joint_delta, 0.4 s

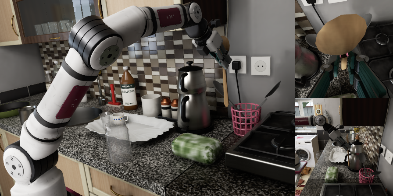R joints -17 -39 -102 77 -46 48 -166, 12 -641 336, -11 -70 -71, -98 19 -3, 15. Torso joints 366. Camera -445 275 495, 66 -71 -26, -75 -66 -11

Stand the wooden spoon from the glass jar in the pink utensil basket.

R335402438301444554456486
